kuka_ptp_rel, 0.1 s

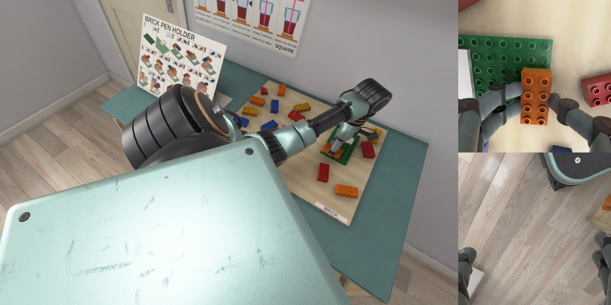R joints -27 19 100 17 -72 -67, 249 -333 608, 0 0 -100, 34 94 0, 126, tips 0 -75 146, 12 74 147, -12 74 147. L joints 31 16 78 14 -109 30, 565 358 845, 1 1 -100, -83 -56 -1, 25, tips 0 22 145, 12 -20 146, -12 -20 146. Torso joints 702. Base. Head 71 55. Camera 76 68 1452, 19 54 -82, 94 -33 0

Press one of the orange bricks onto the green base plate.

L: PTP_REL {A1 -0.09, A2 -0.06, A3 -0.22, A4 -0.06, A5 0.29, A6 -0.03}
L: GRIP(9.9)
